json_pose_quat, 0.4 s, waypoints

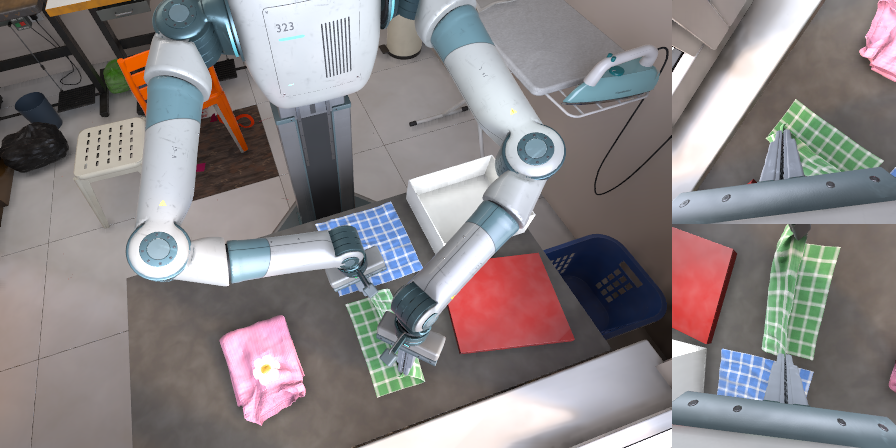R 483 -8 90, 0 18 -98, 7 -98 -18, 2. L 691 15 95, 18 -7 -98, -70 -71 -8, 2. Base. Camera 865 -131 1048, -53 9 -85, 27 96 -7
{"right": {"position": [0.483, -0.008, 0.090], "rotation": [0.093, -0.995, -0.035, -0.002], "gripper": 0.002}, "left": {"position": [0.691, 0.015, 0.095], "rotation": [0.003, -0.920, 0.379, -0.097], "gripper": 0.002}, "base": [0.000, 0.000, 0.000]}

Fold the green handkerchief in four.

{"right": {"position": [0.481, -0.033, 0.068], "rotation": [0.161, -0.986, -0.037, 0.007], "gripper": 0.000}, "left": {"position": [0.698, -0.009, 0.072], "rotation": [0.006, -0.920, 0.379, -0.104], "gripper": 0.003}}
